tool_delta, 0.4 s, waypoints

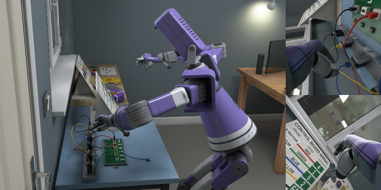R -6 509 2054, -68 70 23, -73 -62 -28, 14, tips 17 27 106, 17 67 108, 7 43 74, -10 40 66. L -243 713 1503, -86 50 -13, 15 0 -99, 10, tips 14 -29 125, 15 -64 126, 6 -44 75, -10 -40 66. Base. Camera 843, 1 32 95, 100 -3 0

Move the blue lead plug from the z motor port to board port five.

R500500500500500500501t499500500i500501500m500500500r500500500 L530500531500500500499t500500500i500500500m500501500r500500500 B500500500
